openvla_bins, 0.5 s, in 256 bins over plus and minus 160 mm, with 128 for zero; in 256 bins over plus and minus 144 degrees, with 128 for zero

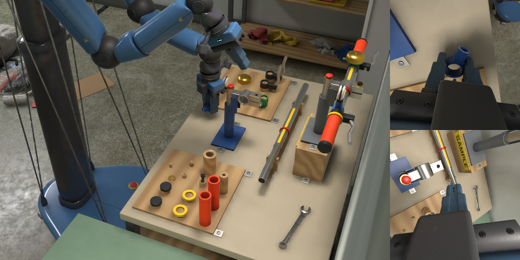R 139 -189 1438, 57 68 47, 71 -10 -70, 0. L 54 -80 1758, 2 77 63, -60 -50 63, 30. Base. Camera 1088, -1 -77 -64

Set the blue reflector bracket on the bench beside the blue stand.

128 128 128 128 128 128 14 104 168 93 129 152 149 0 128 128 128
